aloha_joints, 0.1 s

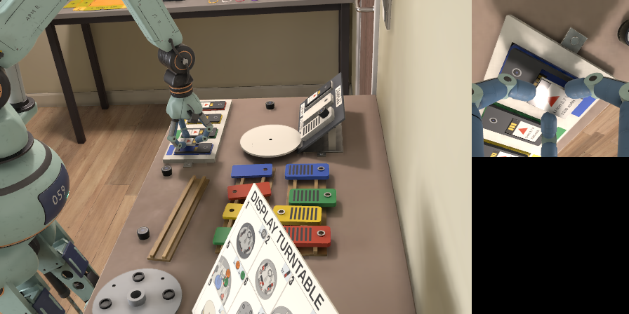R joints -35 40 113 -7 22 -139, 357 261 38, -1 0 -100, -100 0 1, 35, tips 0 -25 132, 23 12 133, -23 12 133. Torso joints 309. Base. Camera 729 -1027 803, -16 83 -53, 99 13 -10
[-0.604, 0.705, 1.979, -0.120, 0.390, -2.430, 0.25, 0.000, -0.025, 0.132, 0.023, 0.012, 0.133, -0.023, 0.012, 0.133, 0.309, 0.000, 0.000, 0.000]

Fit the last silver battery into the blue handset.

[-0.603, 0.735, 1.973, -0.128, 0.365, -2.431, 0.14, 0.000, -0.023, 0.131, 0.016, 0.010, 0.130, -0.016, 0.009, 0.130, 0.309, 0.000, 0.000, 0.000]
